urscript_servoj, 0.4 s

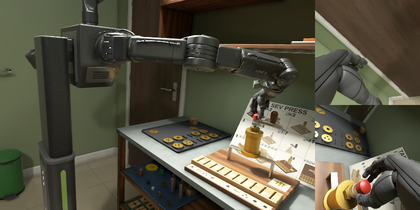R joints 90 71 -101 51 134 -72 -81, 507 -535 1091, 0 0 -100, 61 79 0, 32, tips 12 17 104, 20 62 105, 5 61 105, -8 34 55, -18 33 49. L joints 117 131 -87 118 76 -63 10, 293 608 1242, 31 14 -94, -85 -40 -34, 81, tips 13 10 103, 18 -89 104, 3 -90 105, -11 -90 102, -24 -88 86. Torso joints 853. Base. Camera -287 -917 1304, 60 76 -24, 79 -60 6
servoj([1.5757, 1.2419, -1.7714, 0.8959, 2.3409, -1.2652, -1.4182]) # right
rq_move(152) # right
set_thumb([0.012, 0.017, 0.104]) # right
set_index([0.020, 0.062, 0.105]) # right
set_middle([0.005, 0.061, 0.105]) # right
set_ring([-0.008, 0.034, 0.055]) # right
set_little([-0.018, 0.033, 0.049]) # right
servoj([2.0431, 2.2782, -1.5107, 2.0509, 1.3178, -1.1025, 0.1714]) # left
rq_move(0) # left
set_thumb([0.013, 0.010, 0.103]) # left
set_index([0.018, -0.089, 0.104]) # left
set_middle([0.003, -0.090, 0.105]) # left
set_ring([-0.011, -0.090, 0.102]) # left
set_little([-0.024, -0.088, 0.086]) # left
set_torso([0.853])
set_base([0.000, 0.000, 0.0000])

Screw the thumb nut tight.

servoj([1.5716, 1.2349, -1.7702, 0.8824, 2.3429, -1.2673, -1.4227]) # right
set_thumb([0.013, 0.017, 0.104]) # right
set_middle([0.005, 0.060, 0.105]) # right
set_base([0.000, 0.000, -0.0001])
